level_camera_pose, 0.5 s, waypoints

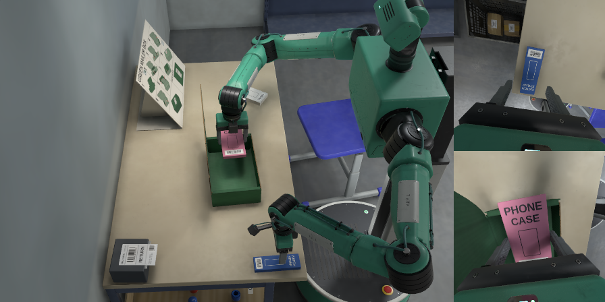R -16 1316 1269, -1 100 0, 99 1 11, 84. L 130 1338 812, 0 100 1, -7 -1 100, 73. Base. Camera 1441, -2 74 68, 100 3 0
R496829567499600500599501511084 L533835453500600501493499600073 B500500500

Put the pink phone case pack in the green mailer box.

R498829549499600500599501511080
